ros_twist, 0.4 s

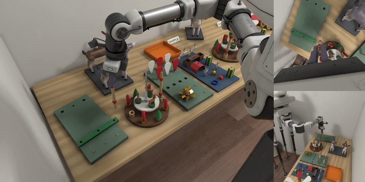R 622 285 203, 11 18 -98, 86 -50 1, 10. Base. Camera 43 370 679, 71 -22 -67, -33 -94 -4

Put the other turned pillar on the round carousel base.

twist: {linear: {x: -0.070, y: -0.124, z: -0.012}, angular: {x: 0.02, y: -0.02, z: -0.01}}
gripper: {position: 0.000}
cmd_vel: {linear: {x: 0.000, y: 0.000}, angular: {z: 0.000}}
